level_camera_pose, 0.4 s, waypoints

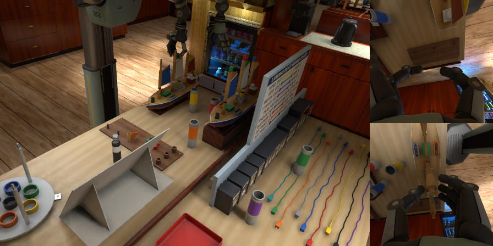R 0 600 1529, -7 100 3, -78 -7 62, 27, tips 0 -23 145, 23 23 146, 0 22 147, -23 22 146. L 234 585 1669, 0 100 0, -56 0 83, 32, tips 0 26 129, 23 -103 129, 0 -24 131, -23 -103 129. Base. Camera 1726, 4 57 82, 100 -7 0
R500650632493600503422493562027t500500500i500500500m500500500r500500500 L559646667500600500444500583032t500500500i500500500m500500500r500500500 B500500500

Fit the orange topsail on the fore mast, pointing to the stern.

R500635631493600503422493562028
